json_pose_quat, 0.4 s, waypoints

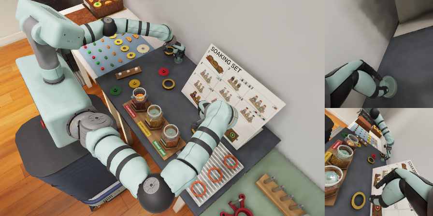R 447 -373 1052, 0 0 -100, 50 86 0, 11, tips 13 23 105, 13 56 106, 6 37 62. L 716 78 872, 0 0 -100, -86 51 0, 8, tips 13 -25 104, 13 -55 105, 5 -36 62. Base. Camera 76 -599 1745, 33 42 -84, 81 -59 2
{"right": {"position": [0.447, -0.373, 1.052], "rotation": [0.002, 0.261, 0.965, -0.001], "gripper": 0.011, "thumb": [0.013, 0.023, 0.105], "index": [0.013, 0.056, 0.106], "middle": [0.006, 0.037, 0.062]}, "left": {"position": [0.716, 0.078, 0.872], "rotation": [0.001, 0.496, -0.868, -0.002], "gripper": 0.008, "thumb": [0.013, -0.025, 0.104], "index": [0.013, -0.055, 0.105], "middle": [0.005, -0.036, 0.062]}, "base": [0.000, 0.000, 0.000]}

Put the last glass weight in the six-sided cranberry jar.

{"right": {"thumb": [0.013, 0.024, 0.104], "index": [0.013, 0.057, 0.106]}, "left": {"gripper": 0.003, "thumb": [0.013, -0.029, 0.104], "index": [0.013, -0.050, 0.105], "middle": [0.005, -0.036, 0.063]}}
